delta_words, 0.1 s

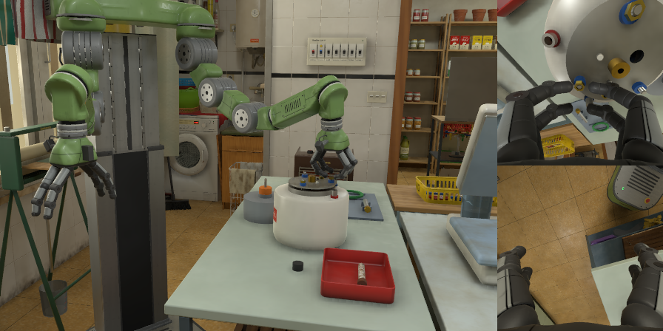R -370 297 942, -1 100 0, 49 1 87, 126, tips 19 -86 139, 18 86 140, -18 86 139, -18 -86 139. L 255 313 1293, 12 98 15, -79 0 61, 20, tips 18 18 131, 18 -18 131, -18 -18 131, -18 18 131. Base. Camera 503, 0 21 98, 100 -1 0

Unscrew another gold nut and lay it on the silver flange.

R right 0t500500500i500500500m500500499r500500500 L right 5 near 6 cw 28t500500500i500500500m500501500r500499500 B500500500
